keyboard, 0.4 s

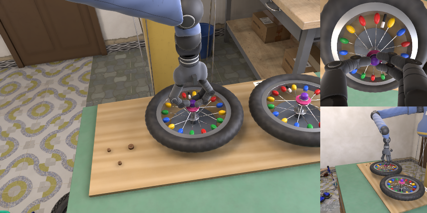R 37 673 741, 1 100 0, 97 0 26, 11, tips 0 -17 158, 15 16 160, -15 16 160. Camera 789, -8 67 74, 99 11 0

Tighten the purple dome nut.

> f1 w2 e43 x11
